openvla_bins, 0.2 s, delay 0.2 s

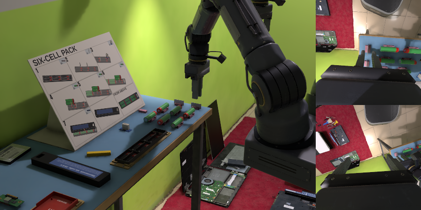R 358 -242 1659, 0 93 37, -70 27 -67, 110. L 141 -39 1657, 0 93 36, -49 32 -81, 20. Base. Camera 637, 0 -93 -37

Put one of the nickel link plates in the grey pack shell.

128 128 128 128 128 128 255 128 130 129 128 128 128 47 128 128 128
